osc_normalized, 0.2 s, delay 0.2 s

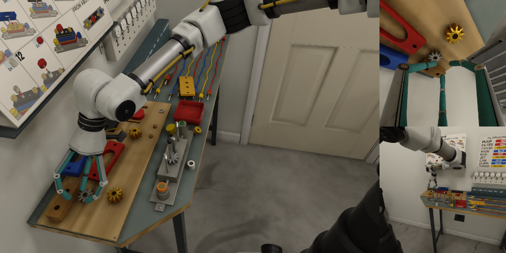R 683 20 53, 24 40 -88, -29 90 33, 39, tips 0 -25 200, 22 13 199, -23 13 200. Base. Camera 314 303 663, 17 -67 -72, -98 -21 -3

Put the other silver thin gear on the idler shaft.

[0.000, 0.000, 0.000, 0.000, 0.000, 0.000, 0.74, 0.000, 0.035, -0.006, -0.034, -0.019, -0.006, 0.040, -0.019, -0.010, 0.000, 0.000, 0.000]
